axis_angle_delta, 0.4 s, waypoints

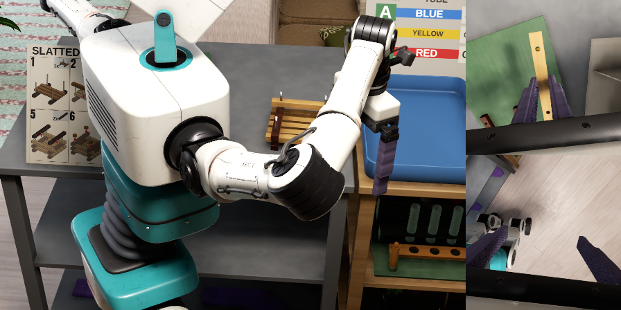R 293 -329 1186, 0 0 -100, 0 -100 0, 128. L 306 518 948, 0 0 -100, -44 -90 0, 19. Base. Camera -392 -1202 2033, 36 71 -60, 89 -45 0

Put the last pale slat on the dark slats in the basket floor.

right position: 0.0 0.0 0.0
left position: 7.3 -12.8 0.0; rotation: -0.04 0.01 -1.00 4.0; gripper: 0.0
base: 0.0 0.0 0.0
